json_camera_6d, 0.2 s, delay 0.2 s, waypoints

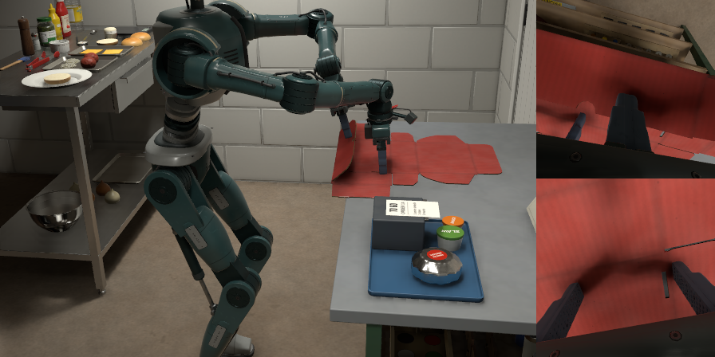R 322 -46 1885, 12 91 39, -14 41 -90, 100. L 236 -133 1992, 30 92 26, 17 -32 93, 0. Base. Camera 757, -4 -91 -41
{"right": {"position": [0.322, -0.046, 1.885], "rotation": [0.983, -0.049, -0.179, -0.144, 0.408, -0.901], "gripper": 0.100}, "left": {"position": [0.236, -0.133, 1.992], "rotation": [-0.938, 0.234, 0.254, 0.172, -0.321, 0.931], "gripper": 0.000}, "base": [0.000, 0.000, 0.000]}

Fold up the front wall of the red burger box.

{"right": {"position": [0.321, -0.036, 1.890], "rotation": [0.984, -0.038, -0.175, -0.146, 0.394, -0.907], "gripper": 0.100}, "left": {"position": [0.258, -0.109, 2.002], "rotation": [-0.937, 0.240, 0.255, 0.171, -0.322, 0.931], "gripper": 0.000}, "base": [0.000, 0.000, 0.000]}
